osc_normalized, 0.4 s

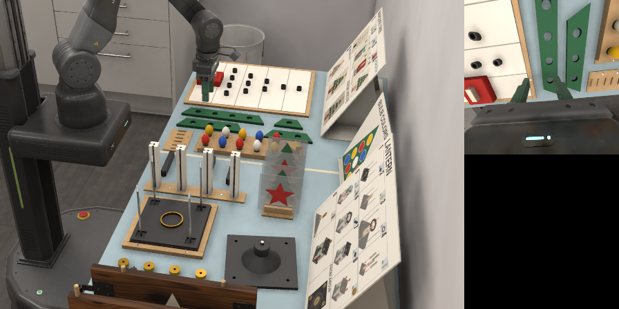R 410 164 67, 0 1 -100, -3 -100 -1, 50. Base. Camera 760 -1529 1041, -13 81 -57, 98 17 2

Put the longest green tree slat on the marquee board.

[0.021, -0.111, -0.025, 0.000, 0.000, 0.000, 0.09, 0.000, 0.000, 0.000]
